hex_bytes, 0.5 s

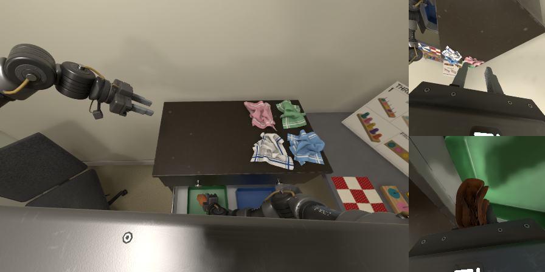R 16 920 184, -23 79 56, -4 57 -82, 26. L -200 417 392, 67 71 21, -30 0 95, 38. Base. Camera 1051, 0 84 54, 100 0 0

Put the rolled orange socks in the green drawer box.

82C7F588E8238247E9C5A800800800800800800A6B800800800
